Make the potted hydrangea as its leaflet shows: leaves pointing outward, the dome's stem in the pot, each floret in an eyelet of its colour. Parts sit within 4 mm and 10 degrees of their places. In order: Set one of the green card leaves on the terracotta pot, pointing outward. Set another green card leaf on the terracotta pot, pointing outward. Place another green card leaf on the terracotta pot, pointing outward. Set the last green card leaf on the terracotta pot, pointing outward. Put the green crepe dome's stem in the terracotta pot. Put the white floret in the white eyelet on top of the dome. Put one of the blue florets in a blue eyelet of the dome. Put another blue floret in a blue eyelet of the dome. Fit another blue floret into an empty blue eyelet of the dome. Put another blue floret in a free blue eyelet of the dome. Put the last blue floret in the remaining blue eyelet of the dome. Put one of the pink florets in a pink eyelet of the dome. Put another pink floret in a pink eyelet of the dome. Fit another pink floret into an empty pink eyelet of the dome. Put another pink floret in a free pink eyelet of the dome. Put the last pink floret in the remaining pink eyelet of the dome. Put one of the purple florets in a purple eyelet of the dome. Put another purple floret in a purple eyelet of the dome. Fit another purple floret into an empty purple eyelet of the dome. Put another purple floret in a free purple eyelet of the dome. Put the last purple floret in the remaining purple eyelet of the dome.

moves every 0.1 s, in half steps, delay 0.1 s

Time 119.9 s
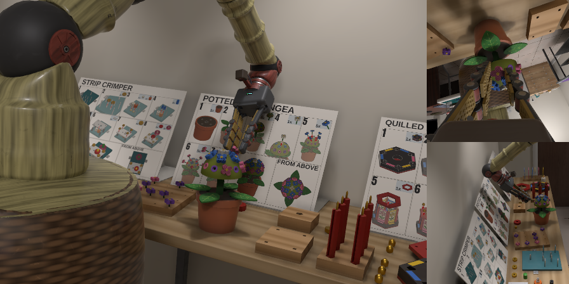C511 R520558540474567431582477447023e489454513

R500498497499498498500
hold
hold
R497500490
R496506481498502501500
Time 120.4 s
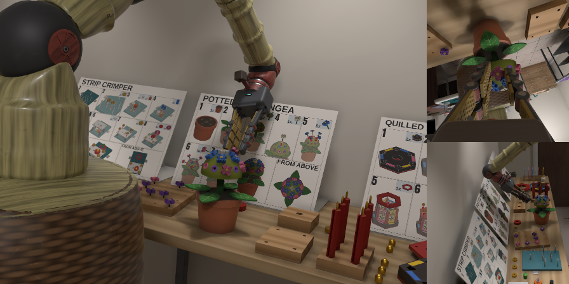C511 R520558540475567430582476448023e489454514

R492508476
R491510477
R491508477
R489508475
R494502485
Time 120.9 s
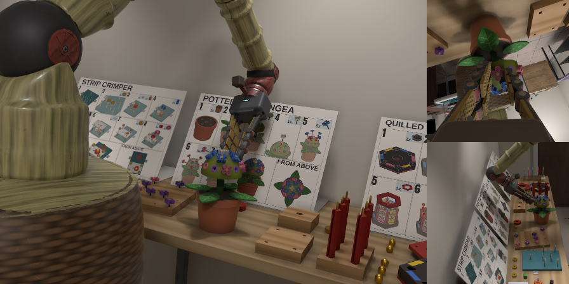C511 R518561534474566430582476447023e489453512

hold
hold
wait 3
R499496496500500500506
hold
hold
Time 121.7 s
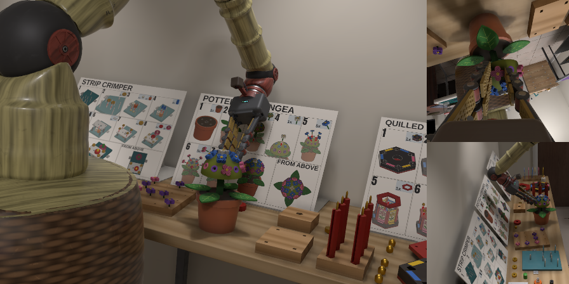C511 R518561533474566430582476447023e489452512

hold
hold
hold
R501494504502502499504
R505488516504506495500
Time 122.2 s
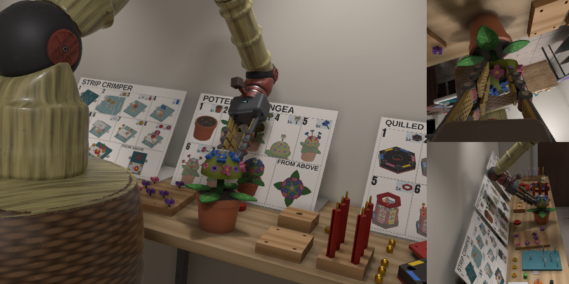C511 R518561533474566430582476447029e489452512

R491486531507516490500
R461492546513530481500
R432502550517540473500
R412512542522548469500
R403520536524552468500
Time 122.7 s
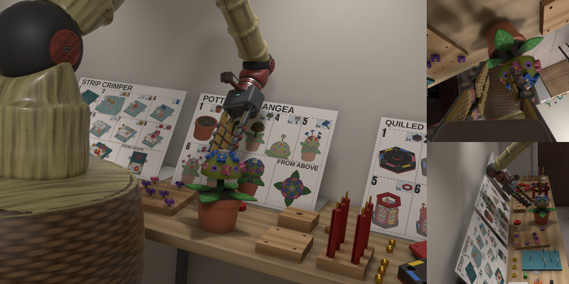C511 R511561543471575441565471430033e485447511

R402524532524552468500
R402528529524552468500
R403530526524550468500
R403532524524550468500
R404536521524550468500
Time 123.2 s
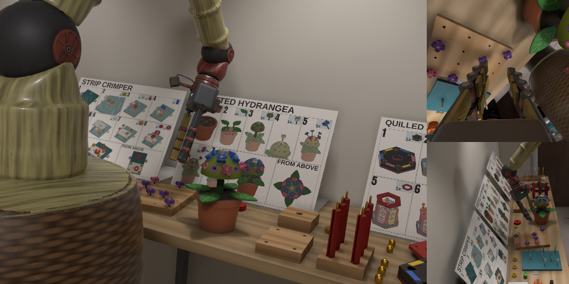C511 R485568552476593472517476404033e469431503

R411540518522548469500
R419542515520544473500
R438540510516536478500
R462534506514526485500
R481522501509514491500
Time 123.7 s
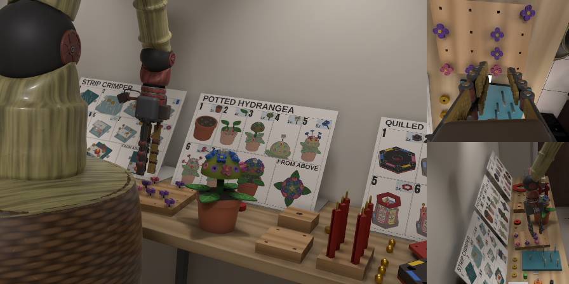C511 R462580558496600496472495404033e451425501

R492508496503506498500
hold
hold
hold
R500512497502498499500
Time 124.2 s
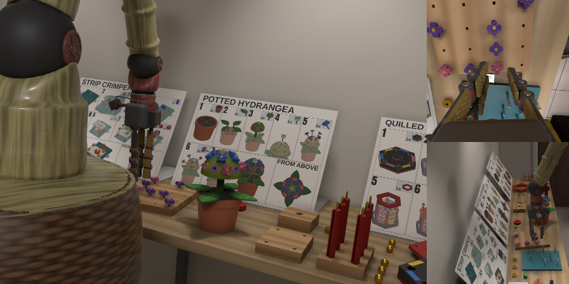C511 R460583558500600500466500406033e449426501

R500526500
R499530498500498500500
R499522498
R499512496
hold
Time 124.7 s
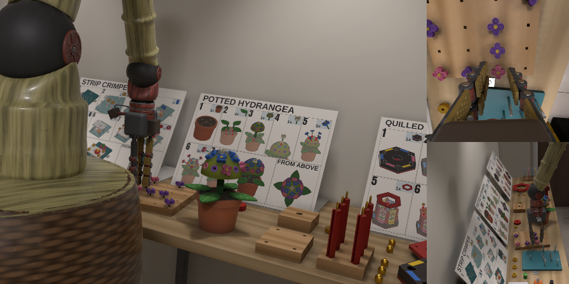C511 R460589559500600500467500406033e449430505

hold
R500496497500500500488
R500496497
hold
hold
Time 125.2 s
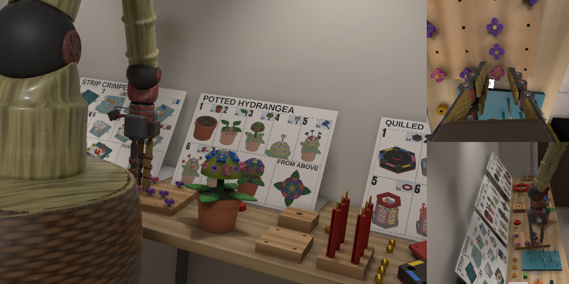C511 R460590558500600500467500406033e449431505

hold
hold
hold
hold
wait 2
R500482497
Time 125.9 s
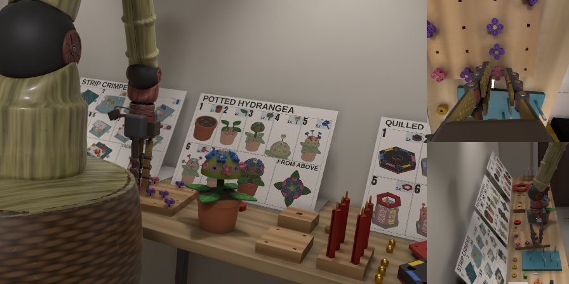C511 R460590558500600500467500406023e449430505

R500464497499500498500
R505448496492498493500
R509442491483498483500
R527430483469498471500
R549422472458496459500
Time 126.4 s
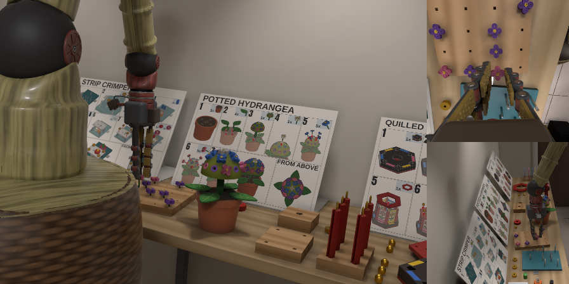C511 R461580558506600494468496405023e447426502

R567422463451494454500
R575430457449494451500
R582440450449496451500
R583448447449494451500
R580462444451494454500
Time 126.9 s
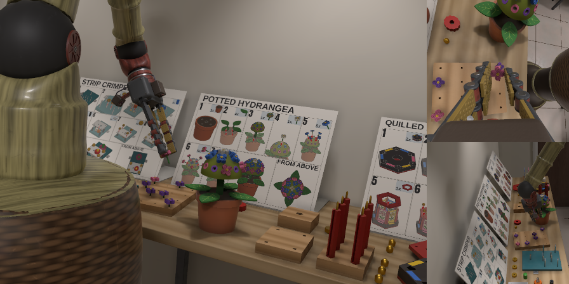C511 R478562548543579456464471411023e442429508

R571480445456496457500
R554496455470496470500
R534506468483498483500
R516504481
hold
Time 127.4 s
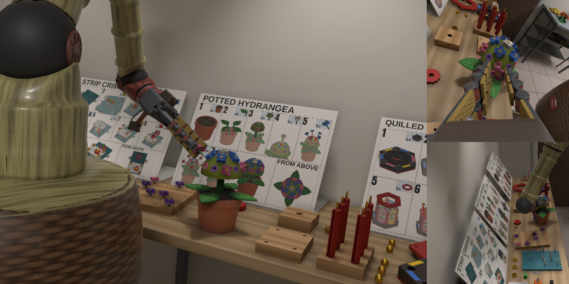C511 R494558537564545438456456422023e444442518

R500498497
hold
hold
hold
R505500494
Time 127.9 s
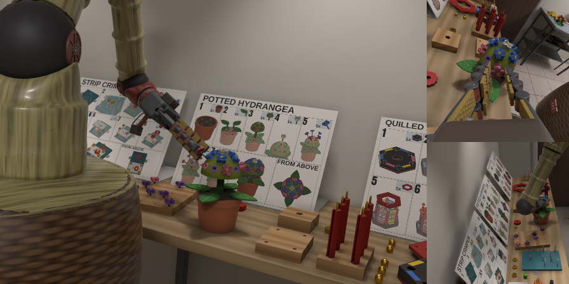C511 R495559536564544438455456422023e444443518

R509502489
R512504486
R512504486
R513506483
R513506483
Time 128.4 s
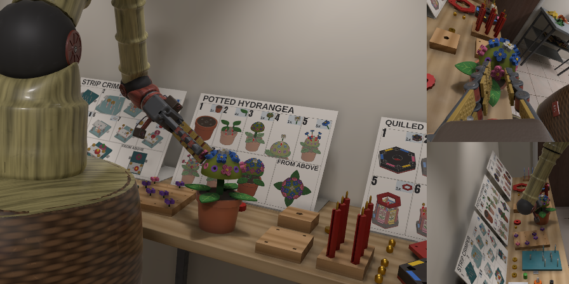C511 R498561534564544438455456422023e445443518

R513506483498500501500
R509506486
R506502491
hold
R500496497
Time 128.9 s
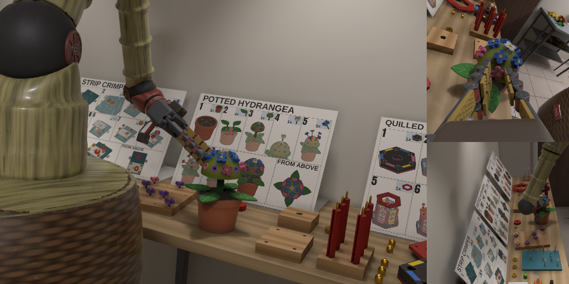C511 R500563531564544437455455423023e447444518

hold
hold
R500496497502500499506
Re503504515
hold
